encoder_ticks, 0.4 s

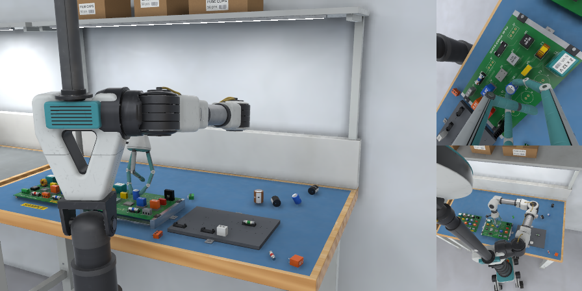R joints 80 32 -88 101 -82 91 -99, 377 -23 69, -32 6 -95, 92 -22 -32, 46, tips 0 53 154, 16 5 202, -17 7 201. Torso joints 379. Base. Camera -1045 -452 599, 97 9 -25, 8 -100 -2
2958,2417,1046,3194,1114,3084,924,46,0,53,154,16,5,202,-17,7,201,379,0,0,2048

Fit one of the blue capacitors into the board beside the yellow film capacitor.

2955,2416,1044,3193,1111,3082,923,31,0,53,154,7,5,199,-9,5,200,379,0,0,2048
